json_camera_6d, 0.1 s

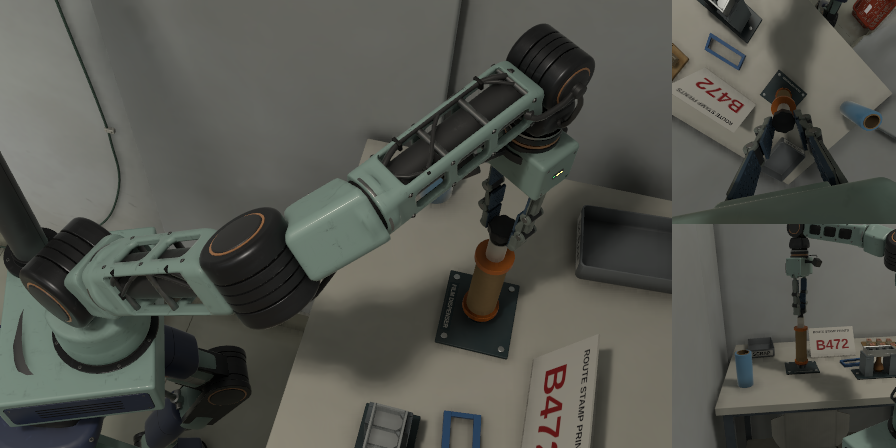R 218 -1 1054, 1 56 83, -63 -64 44, 35. Base. Camera 1116, -1 -56 -83
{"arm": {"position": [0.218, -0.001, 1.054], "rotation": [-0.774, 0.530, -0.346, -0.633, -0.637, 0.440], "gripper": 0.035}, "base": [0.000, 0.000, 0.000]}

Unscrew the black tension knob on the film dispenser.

{"arm": {"position": [0.215, 0.002, 1.053], "rotation": [-0.396, 0.757, -0.519, -0.918, -0.325, 0.227], "gripper": 0.000}, "base": [0.000, 0.000, 0.000]}
